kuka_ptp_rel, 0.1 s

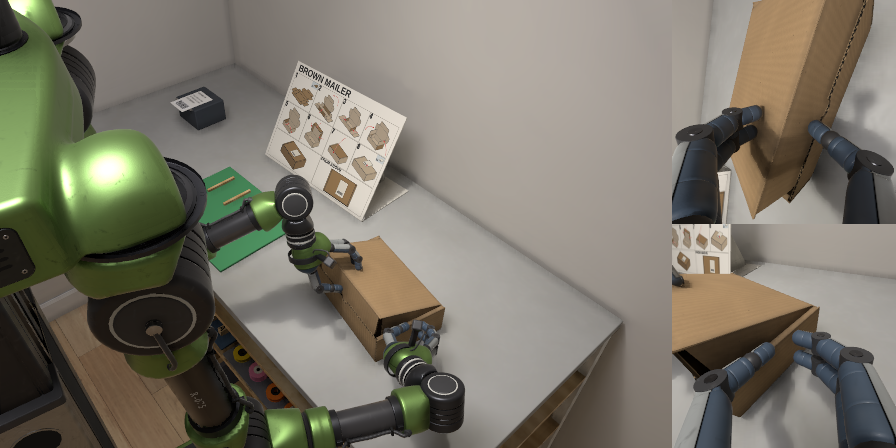R joints 17 0 88 71 -102 11, 546 -144 889, 67 62 -41, 68 -73 0, 18, tips 0 -18 146, 12 17 146, -12 17 146. L joints -18 -2 114 19 -108 24, 500 39 914, 61 -25 -75, -79 -18 -59, 49, tips 0 34 145, 12 -30 146, -12 -35 146. Torso joints 661. Base. Camera 28 -652 1839, 40 62 -68, 84 -54 0

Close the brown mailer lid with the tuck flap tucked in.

R: GRIP(26.3)
L: PTP_REL {A1 -0.03, A2 -0.03, A3 -0.03, A4 0.00, A5 0.06, A6 0.02}
L: GRIP(33.1)
L: SET_thumb({thumb_x 0.0, thumb_y 1.0, thumb_z 0.7})
